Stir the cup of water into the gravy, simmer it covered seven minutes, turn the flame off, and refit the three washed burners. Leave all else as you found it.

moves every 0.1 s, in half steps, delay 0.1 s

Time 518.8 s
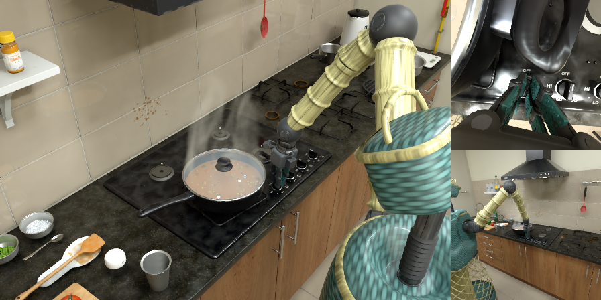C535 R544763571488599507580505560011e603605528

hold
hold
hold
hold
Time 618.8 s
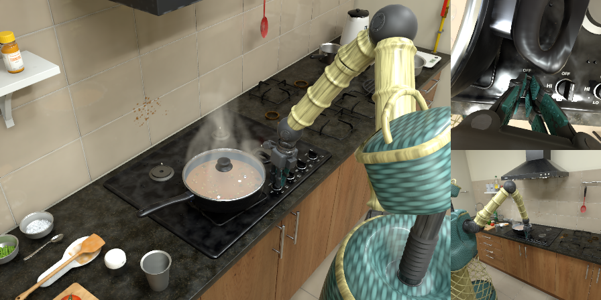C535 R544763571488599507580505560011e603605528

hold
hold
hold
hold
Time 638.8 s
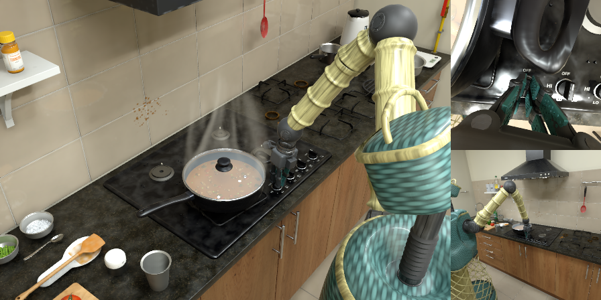C535 R544763571488599507580505560011e603605528

hold
hold
hold
hold
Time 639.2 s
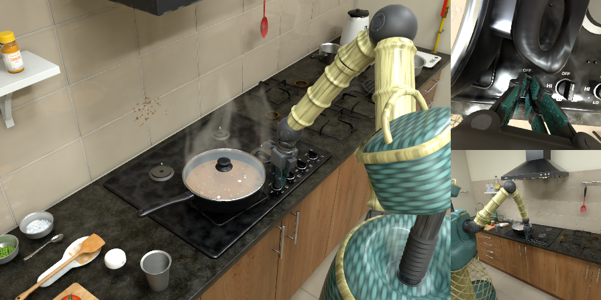C535 R544763571488599507580505560011e603605528

hold
hold
hold
hold
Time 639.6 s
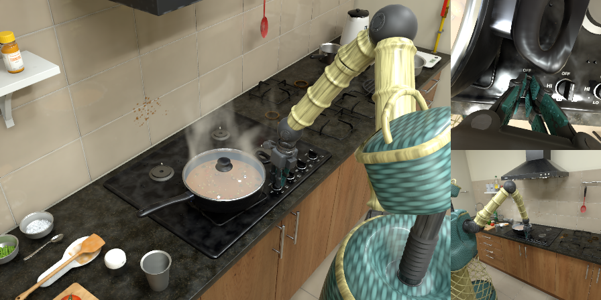C535 R544763571488599507580505560011e603605528

hold
hold
hold
hold
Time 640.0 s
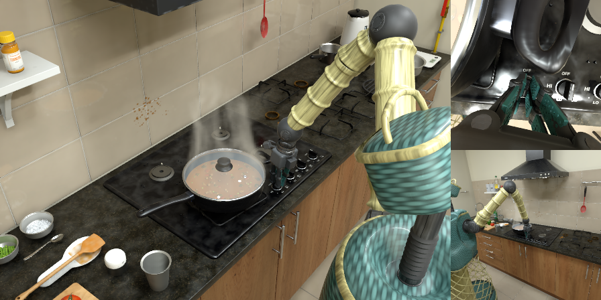C535 R544763571488599507580505560011e603605528

hold
hold
hold
hold
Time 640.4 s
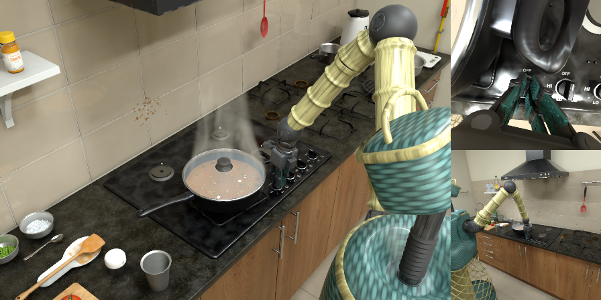C535 R544763571488599507580505560011e603605528

hold
hold
hold
hold
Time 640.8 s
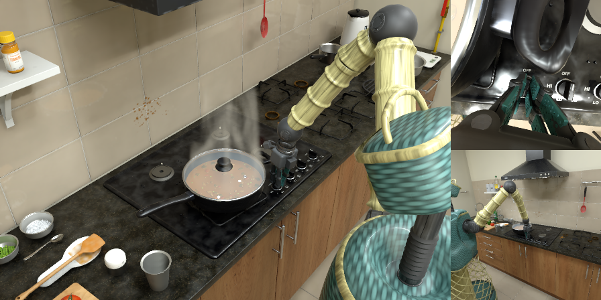C535 R544763571488599507580505560011e603605528

hold
hold
hold
hold
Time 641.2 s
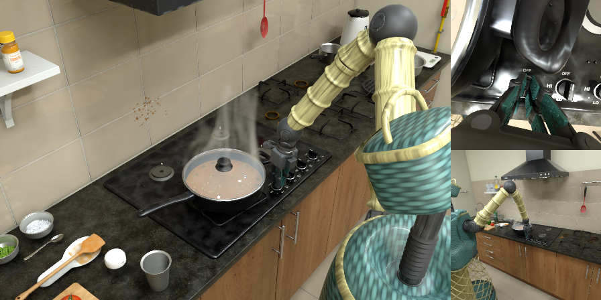C535 R544763571488599507580505560011e603605528

hold
hold
hold
hold
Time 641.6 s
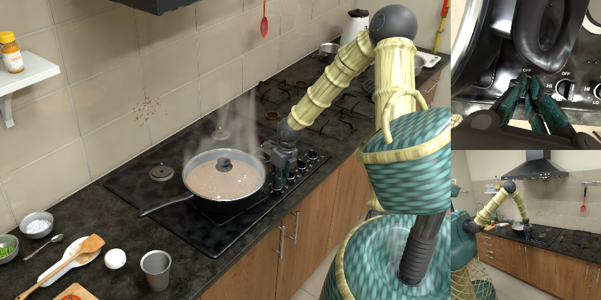C535 R544763571488599507580505560011e603605528

hold
hold
hold
hold
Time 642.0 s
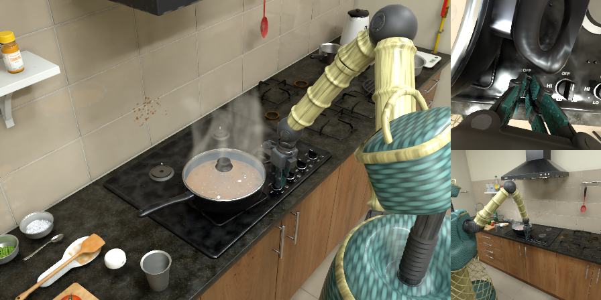C535 R544763571488599507580505560011e603605528

hold
hold
hold
hold
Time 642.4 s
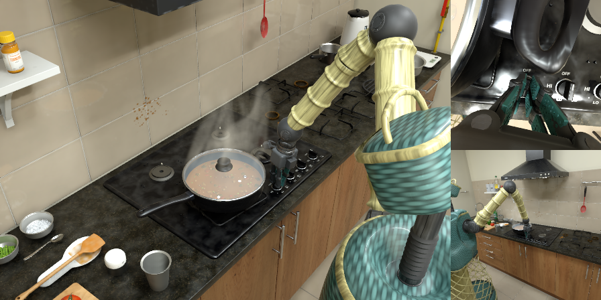C535 R544763571488599507580505560011e603605528

hold
hold
hold
hold
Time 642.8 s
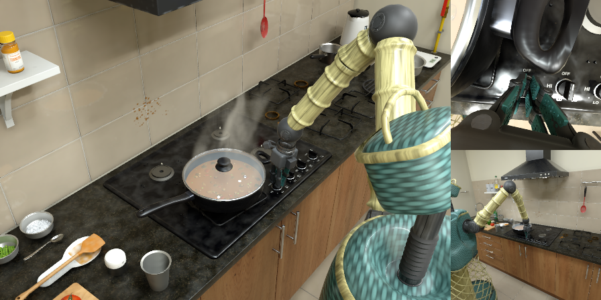C535 R544763571488599507580505560011e603605528

hold
hold
hold
hold
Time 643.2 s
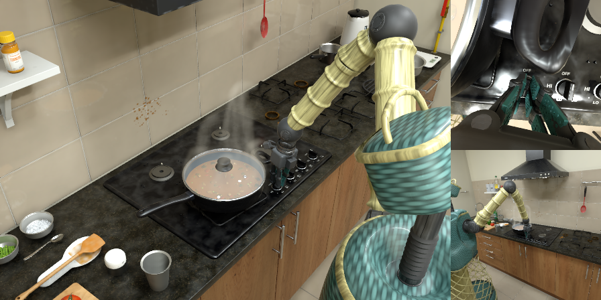C535 R544763571488599507580505560011e603605528

hold
hold
hold
hold
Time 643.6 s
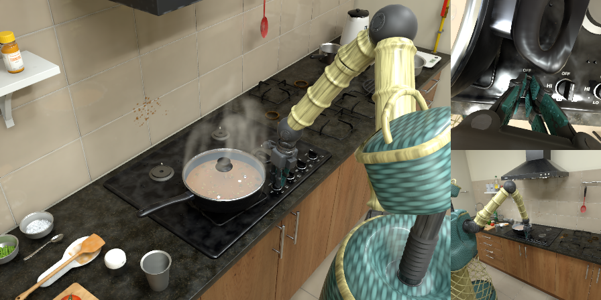C535 R544763571488599507580505560011e603605528

hold
hold
hold
hold
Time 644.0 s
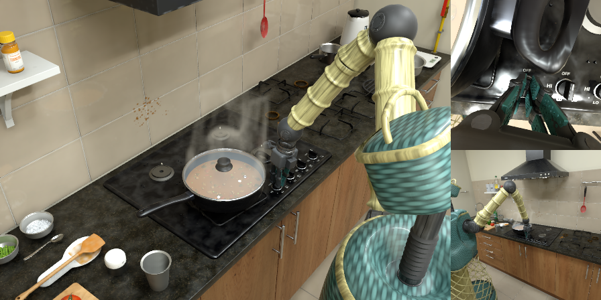C535 R544763571488599507580505560011e603605528

hold
hold
hold
hold
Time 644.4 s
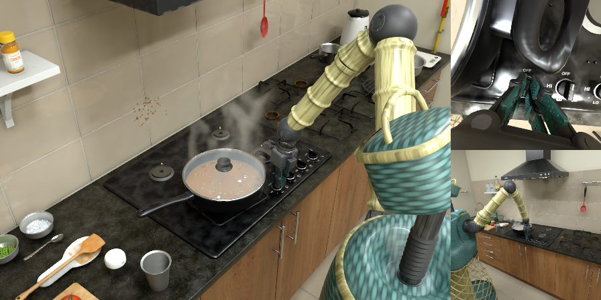C535 R544763571488599507580505560011e603605528

hold
hold
hold
hold
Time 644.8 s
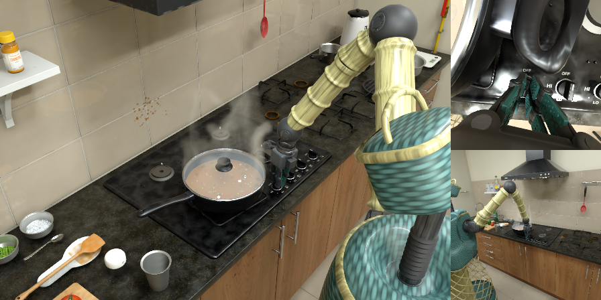C535 R544763571488599507580505560011e603605528

hold
hold
hold
hold
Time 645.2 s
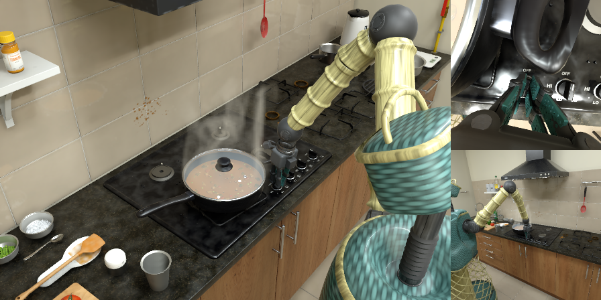C535 R544763571488599507580505560011e603605528

hold
hold
hold
hold
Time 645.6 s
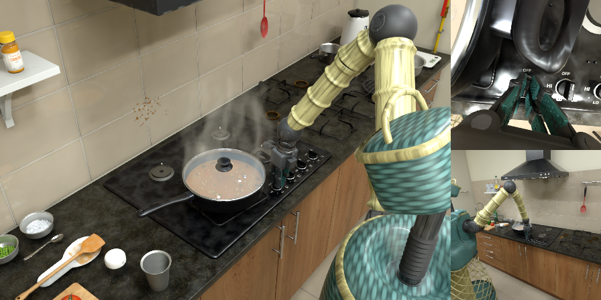C535 R544763571488599507580505560011e603605528

hold
hold
hold
hold
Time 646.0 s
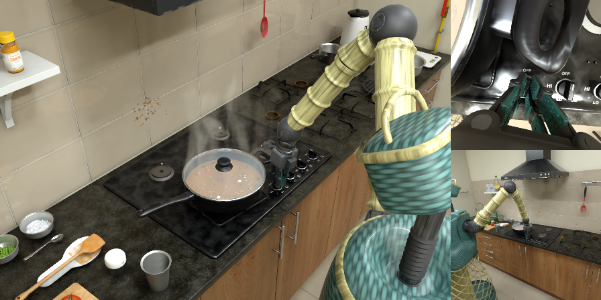C535 R544763571488599507580505560011e603605528

hold
hold
hold
hold
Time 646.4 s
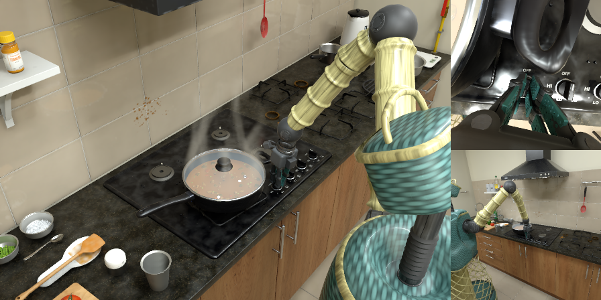C535 R544763571488599507580505560011e603605528

hold
hold
hold
hold
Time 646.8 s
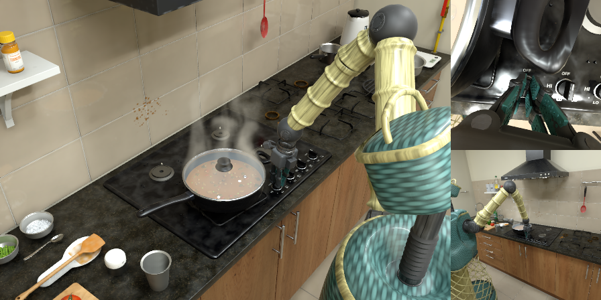C535 R544763571488599507580505560011e603605528

hold
hold
hold
hold
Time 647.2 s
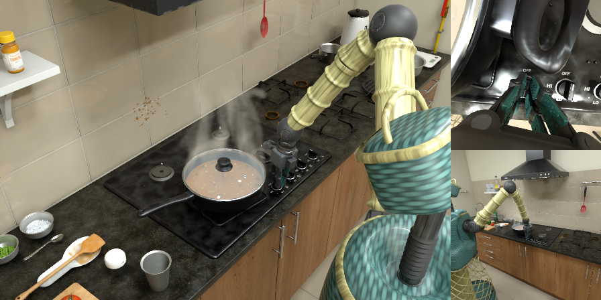C535 R544763571488599507580505560011e603605528

hold
hold
hold
hold
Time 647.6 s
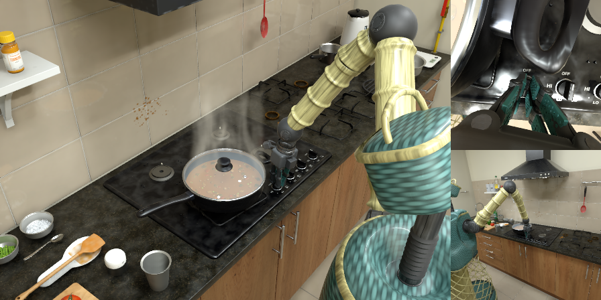C535 R544763571488599507580505560011e603605528

hold
hold
hold
hold
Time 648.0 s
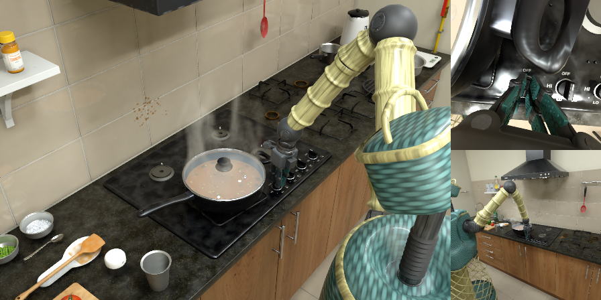C535 R544763571488599507580505560011e603605528

hold
hold
hold
hold
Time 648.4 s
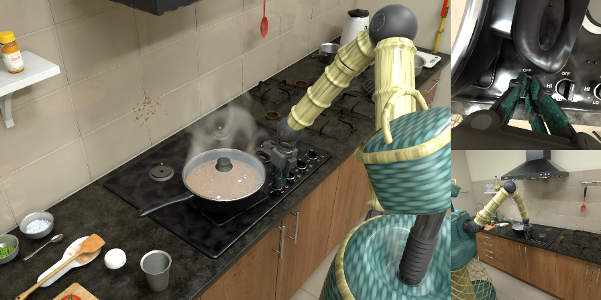C535 R544763571488599507580505560011e603605528

hold
hold
hold
hold
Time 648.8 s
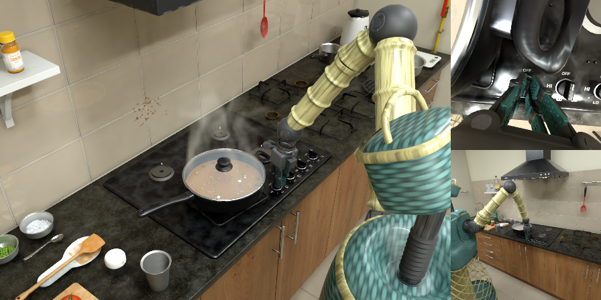C535 R544763571488599507580505560011e603605528

hold
hold
hold
hold
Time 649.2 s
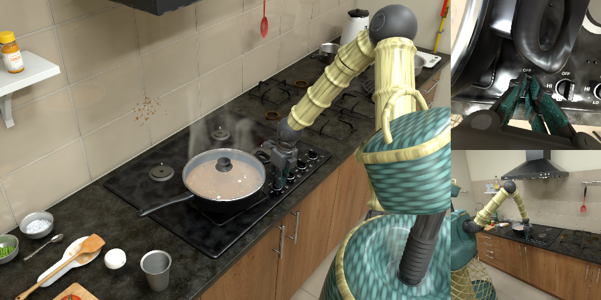C535 R544763571488599507580505560011e603605528

hold
hold
hold
hold
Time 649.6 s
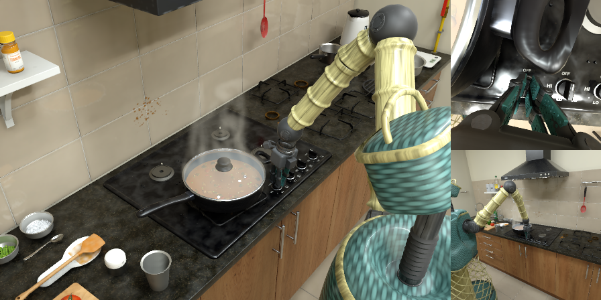C535 R544763571488599507580505560011e603605528

hold
hold
hold
hold
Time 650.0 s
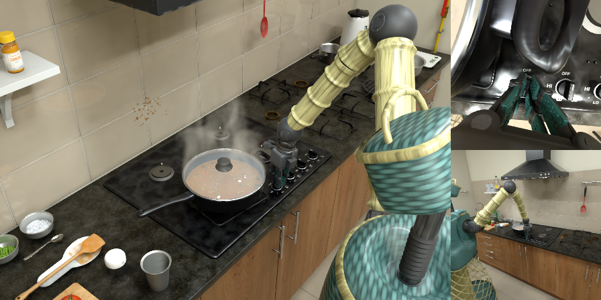C535 R544763571488599507580505560011e603605528

hold
hold
hold
hold
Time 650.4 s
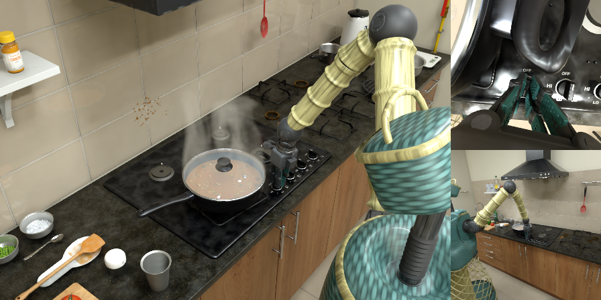C535 R544763571488599507580505560011e603605528

hold
hold
hold
hold
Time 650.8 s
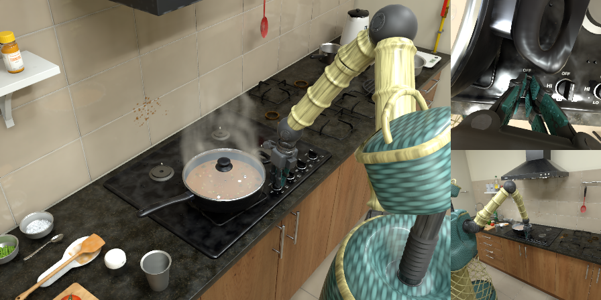C535 R544763571488599507580505560011e603605528

hold
hold
hold
hold
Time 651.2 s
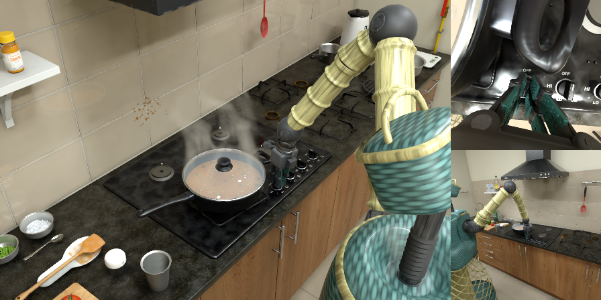C535 R544763571488599507580505560011e603605528

hold
hold
hold
hold
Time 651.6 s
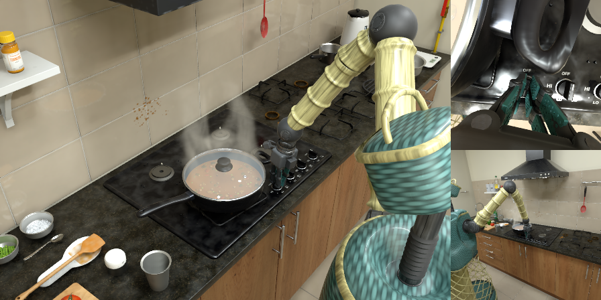C535 R544763571488599507580505560011e603605528

hold
hold
hold
hold
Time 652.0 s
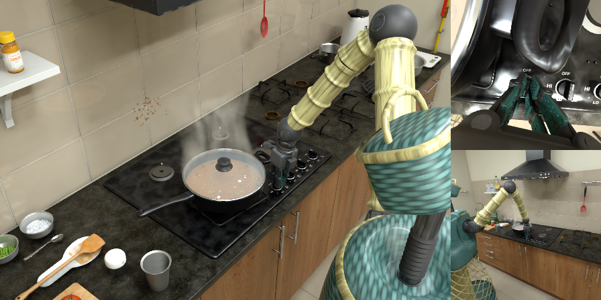C535 R544763571488599507580505560011e603605528

hold
hold
hold
hold
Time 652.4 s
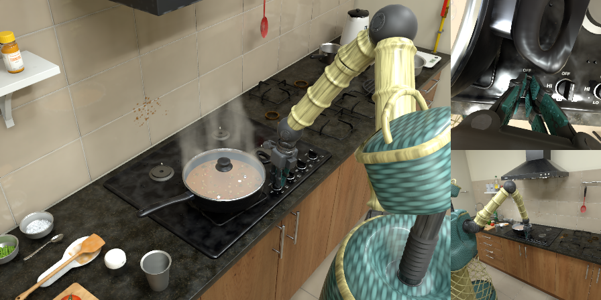C535 R544763571488599507580505560011e603605528

hold
hold
hold
hold
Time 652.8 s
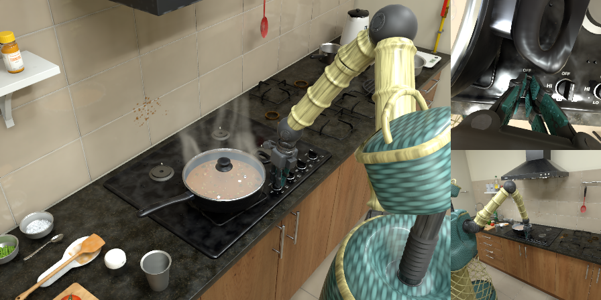C535 R544763571488599507580505560011e603605528

hold
hold
hold
hold
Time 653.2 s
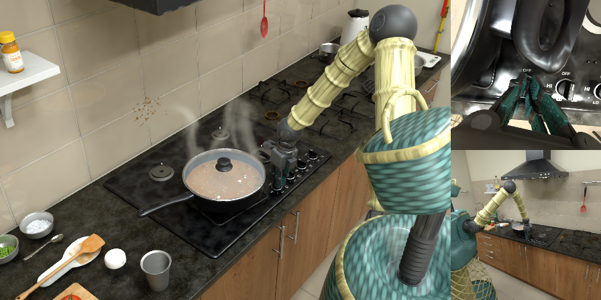C535 R544763571488599507580505560011e603605528

hold
hold
hold
hold
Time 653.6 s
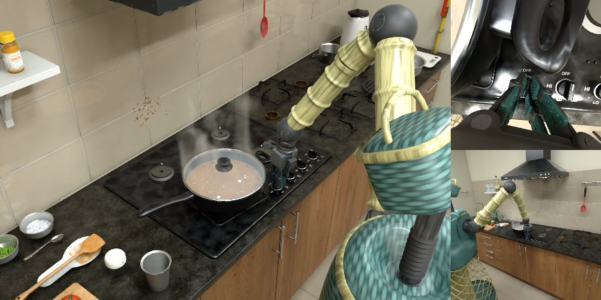C535 R544763571488599507580505560011e603605528

hold
hold
hold
hold
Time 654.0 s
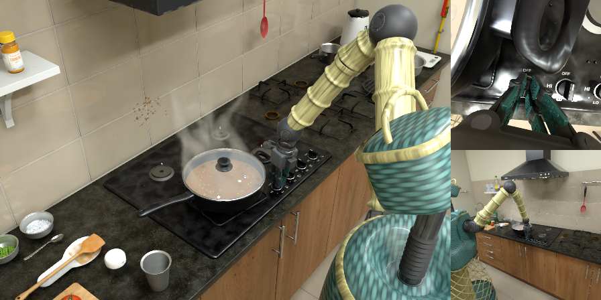C535 R544763571488599507580505560011e603605528

hold
hold
hold
hold
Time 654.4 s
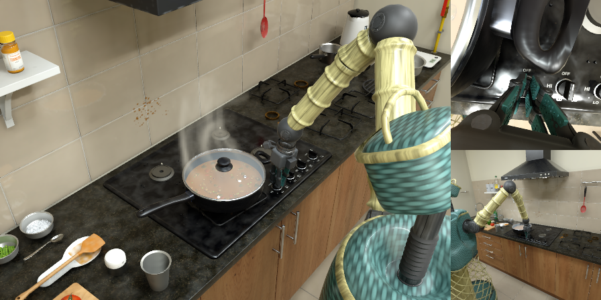C535 R544763571488599507580505560011e603605528

hold
hold
hold
hold
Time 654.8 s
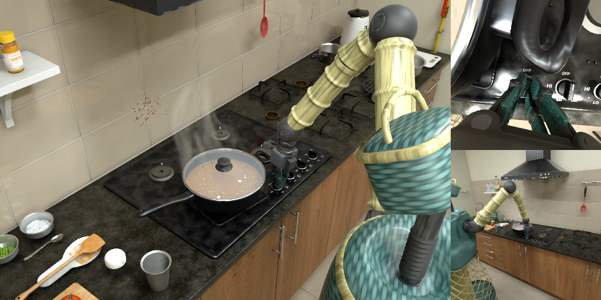C535 R544763571488599507580505560011e603605528

hold
hold
hold
hold
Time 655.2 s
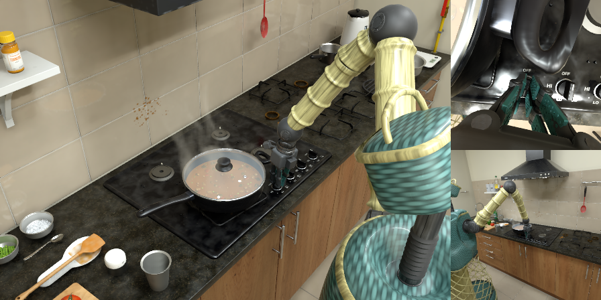C535 R544763571488599507580505560011e603605528

hold
hold
hold
hold
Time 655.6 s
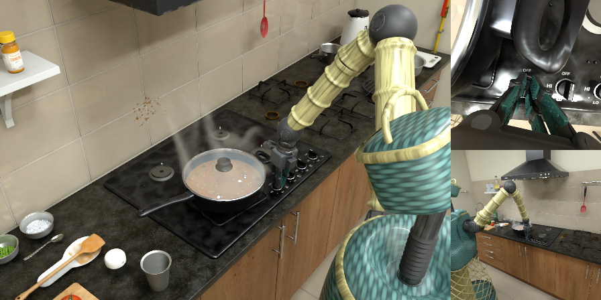C535 R544763571488599507580505560011e603605528

hold
hold
hold
hold
